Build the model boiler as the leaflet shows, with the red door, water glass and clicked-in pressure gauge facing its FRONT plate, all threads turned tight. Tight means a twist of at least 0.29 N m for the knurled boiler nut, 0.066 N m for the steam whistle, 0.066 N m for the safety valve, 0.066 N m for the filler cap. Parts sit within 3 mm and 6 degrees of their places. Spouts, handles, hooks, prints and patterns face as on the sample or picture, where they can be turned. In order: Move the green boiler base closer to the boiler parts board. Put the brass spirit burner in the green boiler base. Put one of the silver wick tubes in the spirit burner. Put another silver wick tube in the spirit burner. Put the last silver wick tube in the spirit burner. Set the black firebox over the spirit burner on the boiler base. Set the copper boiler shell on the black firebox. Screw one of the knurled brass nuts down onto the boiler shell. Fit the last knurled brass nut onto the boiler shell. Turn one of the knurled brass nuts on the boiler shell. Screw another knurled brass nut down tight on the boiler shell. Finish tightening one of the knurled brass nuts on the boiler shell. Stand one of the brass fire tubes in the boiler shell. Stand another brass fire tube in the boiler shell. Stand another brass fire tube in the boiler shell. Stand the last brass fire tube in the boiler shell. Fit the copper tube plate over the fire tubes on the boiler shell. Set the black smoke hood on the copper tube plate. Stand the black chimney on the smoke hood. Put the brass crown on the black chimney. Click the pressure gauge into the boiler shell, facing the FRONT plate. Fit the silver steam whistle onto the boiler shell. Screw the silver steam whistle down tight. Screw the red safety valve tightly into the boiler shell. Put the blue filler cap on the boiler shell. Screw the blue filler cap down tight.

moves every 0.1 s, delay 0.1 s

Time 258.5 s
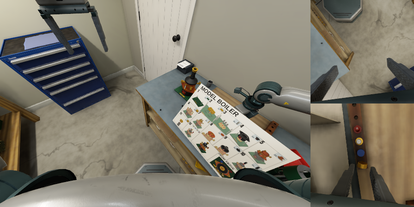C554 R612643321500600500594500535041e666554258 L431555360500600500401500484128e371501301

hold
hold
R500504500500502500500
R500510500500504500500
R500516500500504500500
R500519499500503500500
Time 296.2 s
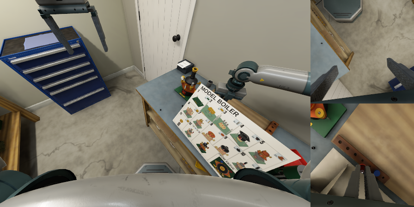C554 R596632343500600500593500464011e657551284 L431555359500600500401500484128e371500300

R492468529500490499500
R489475541500486499500
R487480551500483500500e474489541
R486482555500482500500
R486483556500481500500
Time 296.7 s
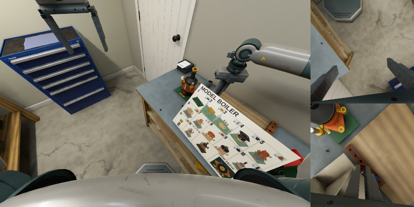C554 R593618357500600500598500480011e650546295 L431555359500600500401500484128e371500300

R485482556501481500500
R486483555501481500500
R486485554501482499500
R488492546501484499500
R490501537501487499500
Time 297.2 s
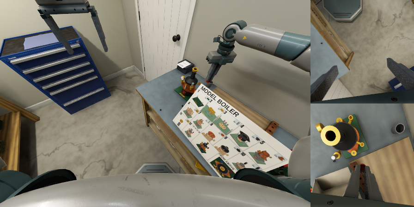C554 R587611383499600499599501510011e635542313 L431555359500600500401500484128e371500300

R494516525501491500500
R497528515501495500500e485512513
R499532507 Le501504504
R500528502
R500517499
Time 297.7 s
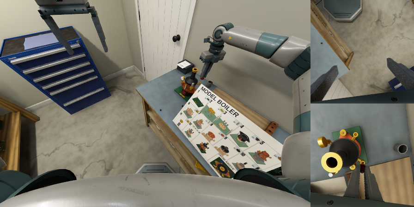C554 R584617395500600499597500523011e626546321 L431555359500600500401500484128e371500300

R500506499501500500500
hold
hold
hold
hold
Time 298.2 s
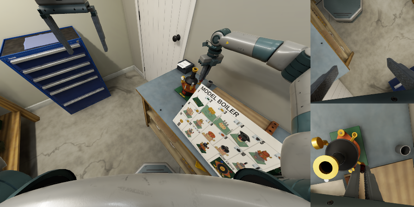C554 R584623395500600500597500523011e626548321 L431555359500600500401500484128e371501300

R500501499
R500503499
R500506499
R500507499
R500506499
hold
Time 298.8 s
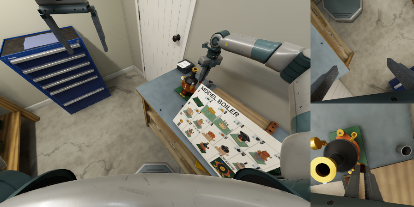C554 R584625395500600500597500523011e626549321 L431555359500600500401500484128e371501300

hold
R500501499500522500494
R500501499500541500504
R500501499500537500500
R499501498
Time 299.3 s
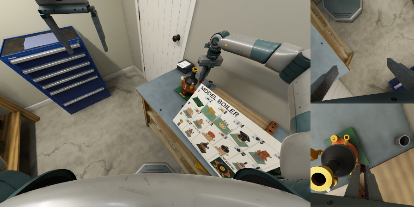C554 R584625396500600500600500501011e626550321 L431555359500600500401500484128e371501300

R497499493
R496498488501501500500
R498498488
R502498494e501498500
R505498508e492498507
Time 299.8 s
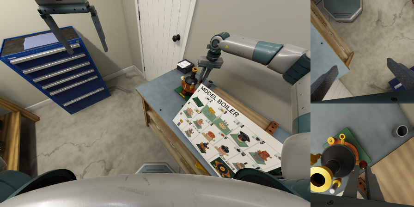C554 R583626393500600501599500484015e628550320 L431555359500600500401500484128e371501300

R506499519
R505499518
R502499510
R498499503
R495499498
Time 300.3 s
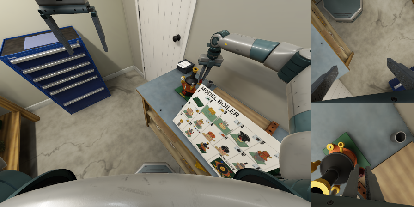C554 R585626398500600500599500484015e625549322 L431555359500600500401500484128e371501300

R493499487
R493499478
R494498480
R497498488
R500498496
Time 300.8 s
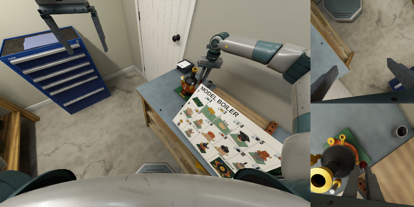C554 R583626393500600501599500484015e627549320 L431555359500600500401500484128e371501300

R504499500
R506499510
R506499518
R504499517
hold
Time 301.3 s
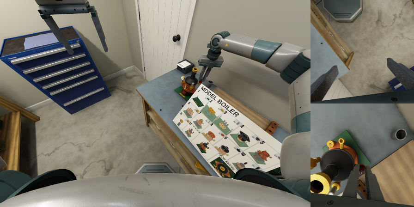C554 R584626396500600500599500484015e626549321 L431555359500600500401500484128e371501300

R498499502
R495499498
R493499488
R494499479
R494499480
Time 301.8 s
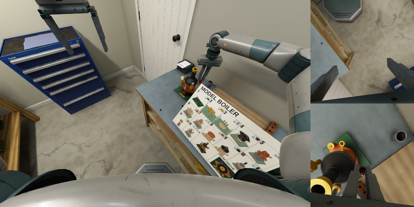C554 R583626396500600501599500484015e625549322 L431555359500600500401500484128e371501300

R496499488
R500499495
R504499499
R506499509
R507499519
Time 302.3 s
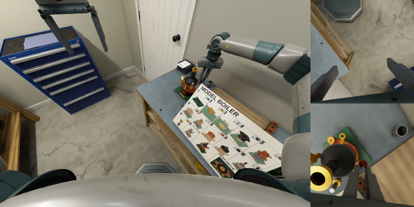C554 R584626393500600501599500484015e628549319 L431555359500600500401500484128e371501300

R504499517
R502499509
R498499502
R495499498
R493499488
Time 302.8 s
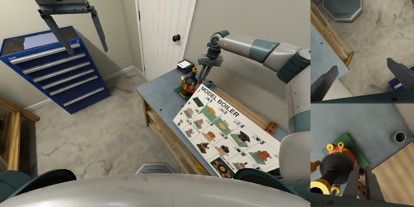C554 R584626398500600500599500484015e624550322 L431555359500600500401500484128e371501300

R493499479
R494499480
R497499488
R501498495
R504499499
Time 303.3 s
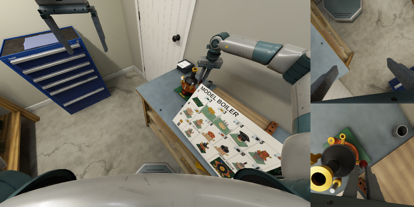C554 R583626393500600501599500484015e627550320 L431555359500600500401500484128e371501300

R506499507
R505499514
R503499513
R502499507
hold
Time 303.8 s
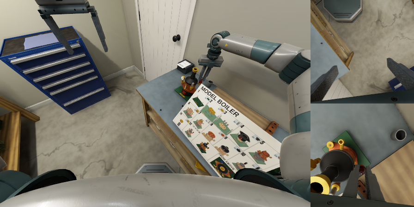C554 R585626397500600500599500484015e626550321 L431555359500600500401500484128e371501300

hold
R502500501
R501501503
R498501504
R495501501
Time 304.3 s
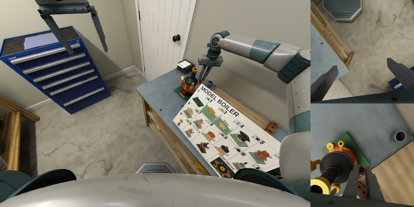C554 R585626398500600500599501484015e625550322 L431555359500600500401500484128e371501300

R493500489e501497500
R494498478
R494498479
R496498488
R500498496
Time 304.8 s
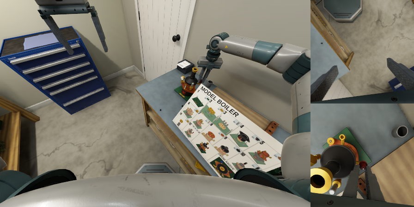C554 R583626393500600501599500484015e627549320 L431555359500600500401500484128e371501300

R504499500
R506499510
R506499519
R504499517
R502499509
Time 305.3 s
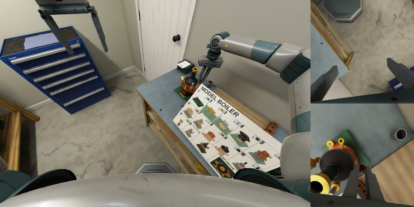C554 R584626396500600500599500484015e626550321 L431555359500600500401500484128e371501300

R498499502
R495499498
R493499488
R493499479
R494499480
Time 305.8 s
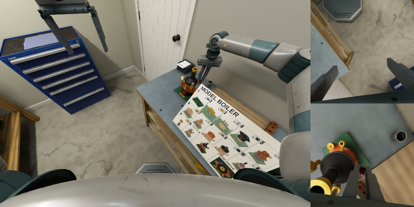C554 R583626396500600501599500484015e624550322 L431555359500600500401500484128e371501300

R496499487
R500499494
R504499498
R506499507
R505499514499499500500
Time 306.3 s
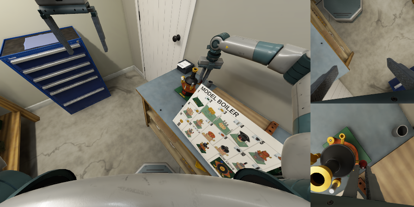C554 R584626393500600501599500484015e628549320 L431555359500600500401500484128e371501300

R501499510500492500500
R498500502500486500500
R497499496500487500500
hold
hold
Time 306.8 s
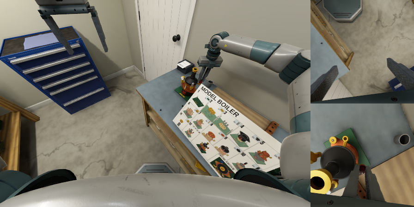C554 R584626395500600500600500498015e626550321 L431555359500600500401500484128e371501300

R500499498500500500485
hold
hold
hold
R500499499500503500500
R500499499500522500500
